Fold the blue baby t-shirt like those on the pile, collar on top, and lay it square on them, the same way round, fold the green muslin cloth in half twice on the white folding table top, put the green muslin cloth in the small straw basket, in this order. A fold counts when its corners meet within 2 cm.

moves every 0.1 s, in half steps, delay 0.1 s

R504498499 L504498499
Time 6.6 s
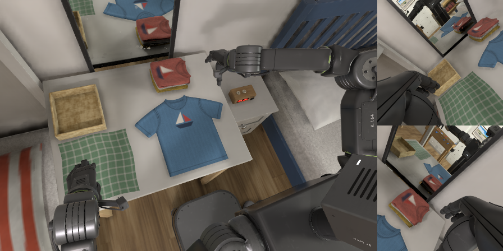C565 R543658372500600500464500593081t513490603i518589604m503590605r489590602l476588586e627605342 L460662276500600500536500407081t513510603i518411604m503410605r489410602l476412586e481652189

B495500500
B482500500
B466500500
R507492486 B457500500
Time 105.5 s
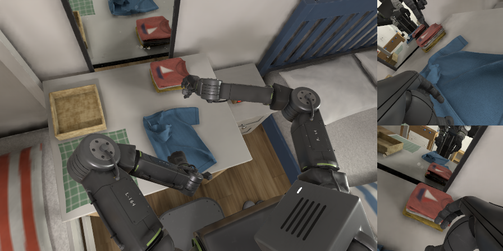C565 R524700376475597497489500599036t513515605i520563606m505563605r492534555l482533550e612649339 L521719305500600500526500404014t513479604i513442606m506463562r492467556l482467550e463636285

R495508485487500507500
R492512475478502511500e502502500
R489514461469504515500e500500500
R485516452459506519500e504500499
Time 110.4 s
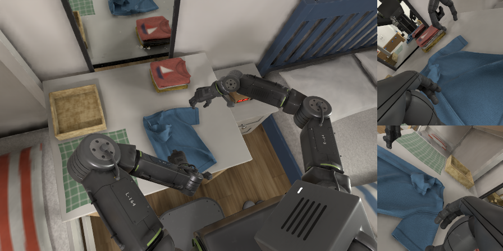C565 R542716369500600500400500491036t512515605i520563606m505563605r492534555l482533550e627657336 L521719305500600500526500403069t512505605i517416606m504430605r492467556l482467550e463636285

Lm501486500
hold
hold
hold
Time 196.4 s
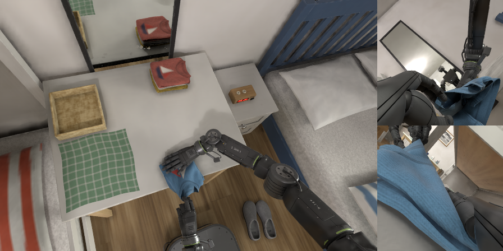C565 R524745309465591480421459455025t547587562i522621581m504629586r485622582l467604571e604682284 L529728270477559577503580440022t513478604i520444605m506443605r492466555l482467550e479700180

R502498498t500500501
Rt499500501
hold
Rt499500500
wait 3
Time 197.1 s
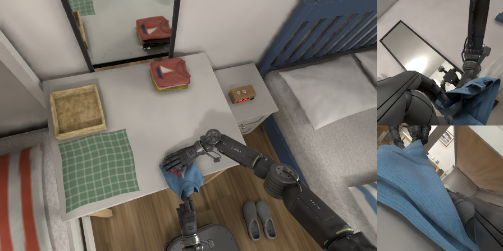C565 R524745309465591480421459455025t546587562i522621581m504629586r485622582l467604571e604682284 L529728270477559577503580440022t513478604i520444605m506443605r492466555l482467550e479700180

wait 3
R502502498
R502506498
hold
R503504497
R503504497
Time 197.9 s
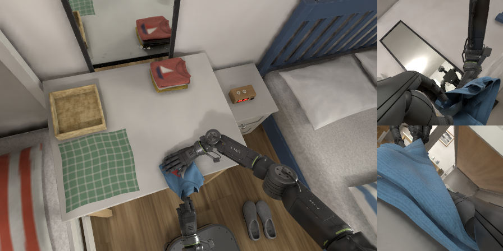C565 R524745309464591480421459455025t547587562i522621581m504629586r485622582l467604571e603682283 L529728270477559577503580440022t513478604i520444605m506443605r492466555l482467550e479700180

hold
hold
R502502500
hold
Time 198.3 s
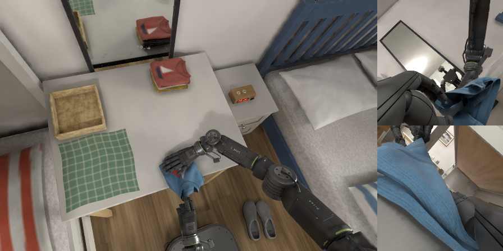C565 R524746309464591480421459455025t547587562i522621581m504629586r485622582l467604571e602683283 L529728270477559577503580440022t513478604i520444605m506443605r492466555l482467550e479700180

Rm499500500
R502502498
Ri500499501
Rm500499500
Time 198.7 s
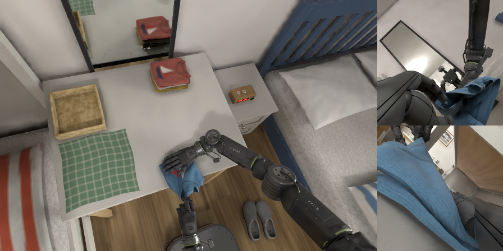C565 R524746309464591480421459455025t547587562i522621581m504629586r485622581l467604571e602683283 L529728270477559577503580440022t513478604i520444605m506443605r492466555l482467550e479700180

Rt499500501
Rt498500501r500499501
hold
Rt498500500 Lm499501500
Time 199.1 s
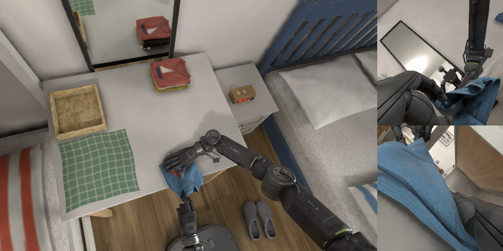C565 R524746309464591480421459455024t544588562i522620581m504629585r485622582l467604571e601683283 L529728270477559577503580440022t513478604i520444605m505443605r492466555l482467550e479700180

Rt498500500
hold
Rt497501501
hold
R502502498 L502502500m501500500
Rt500499500 L502506500e506508492
R502502498 L502512500e511510487
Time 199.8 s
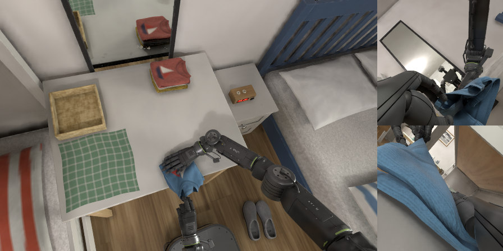C565 R524747309464591480421459455023t542589563i522620581m504629585r485622582l467604571e601683283 L529728270477559577503580440022t513478604i520444605m505443605r492466555l482467550e479700180

Rr500499501 L502516498e515512484
R503502497t501500500 L503518497
L503520497
L504518499
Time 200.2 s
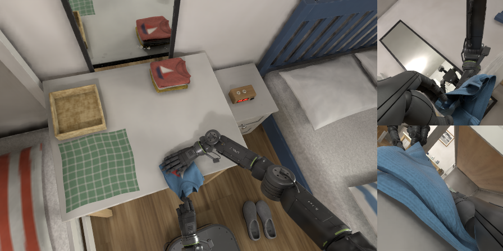C565 R524747309464591480421459455024t542588562i523620581m504629585r485622582l467604571e601683283 L529730270477559577503580440022t513478604i520444605m506443605r492466555l482467550e481702177

Rm500500501 L502514500
R502502500 L502508500
Rt499500501 L502504498
R502502498i500500501
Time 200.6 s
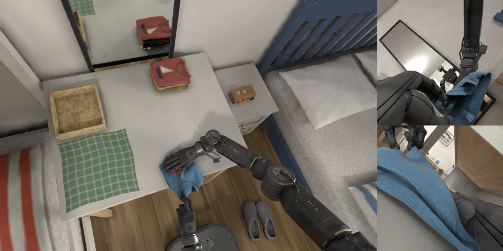C565 R524747309464591480421459455024t543589562i523621581m504629585r485622582l467604571e601683283 L529733270477559578503580440022t513478604i520444605m506443605r492466555l482467550e482703177

hold
Rt500499501
hold
Rr501498502 Lm498494500
Rt499500501 Lm498492501
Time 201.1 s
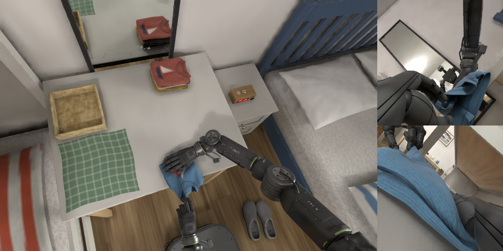C565 R524747309464591480421459455024t542588562i523621581m504629585r485622582l467604571e601683283 L529733270477559577503580440022t513478604i520444605m506443605r492466555l482467550e483703177

Lm498491502
Ri500499500r500499501 Lm499491502
Rt500499500 Lm500490501
Rt501499500i500500499 Lm500490501
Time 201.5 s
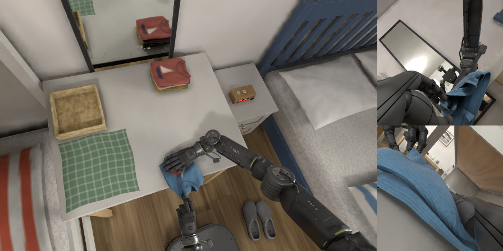C565 R524747309464591480421459455024t542589563i522621582m504629585r486621582l467604571e601683283 L529733270477559577503580440027t513478604i520444605m503434607r492466555l482467550e482703177

R502504500t500499500i500500499r500500501 Lm500490500
Rt501500500i500500499 Lm500491500
R502502498i500500498 Lm500492499
Ri500500498r500499501 Lm500492499
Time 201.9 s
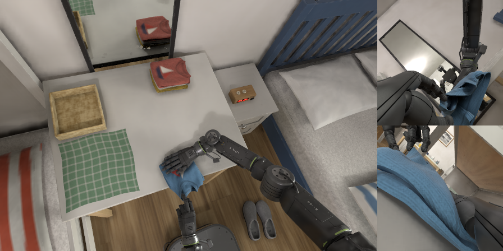C565 R524747309464591480421459455023t541588562i522619583m504629586r485622582l467604571e600683282 L529733270477559577503580440033t513478604i520444605m503421608r492466555l482467550e482703177

Ri500500497 Lm500493498
Ri500501496 Lm500494498
Ri500503493
Ri500502495
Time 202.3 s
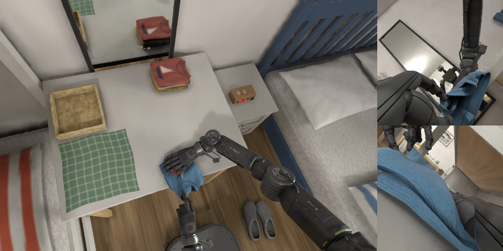C565 R524747309464591480421459455023t542589562i523620581m504629586r485622582l467604571e601683282 L529733270477559577503580440038t513478604i520444605m503412606r492466555l482467550e482703177

Rt500499501i500501499
Ri500499503
Ri500499504r500499501
R502504498i500498504 L503498493
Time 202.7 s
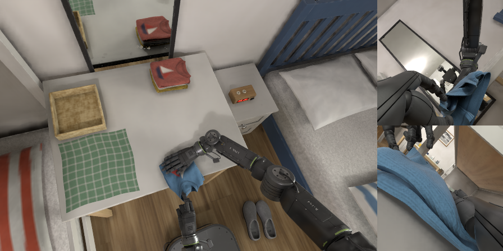C565 R524747309464591480421459455025t542588562i523622577m504629586r485622582l467604571e601683282 L529733270477559577503580440039t513478604i520444605m503411605r492466555l482467550e482703177

Rr500498501 L507498484
R503502497m500499500 L508492472
L506484462500500498500
R504502499 L496470464497506497500
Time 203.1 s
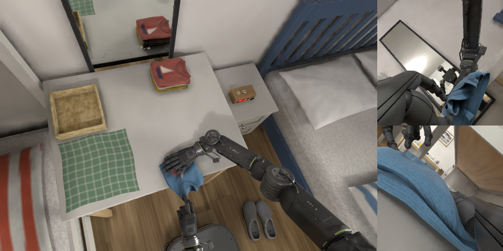C565 R524747309464591480421459455024t541588562i523621581m504629586r485621582l467604571e600683282 L530733267477559577503580440039t513478604i520444605m503411605r492466555l482467550e482703176

R502504500 L484458475492514492500
Rr499500501 L473450490489522486500
L469450499486524483500
Ri500499501m500500501 L470454503484526483500
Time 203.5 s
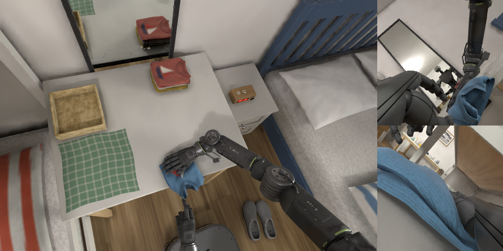C565 R524747309465591480421459455024t541588562i523621581m504629585r485621582l467604571e600683282 L528727263484563576503578437039t513478604i520444605m503411605r492466555l482467550e476696172

Rr500499501 L472458504484526485500
L475464508484528485500
Ri500500501 L477470509484528485500
L484478510487524489500
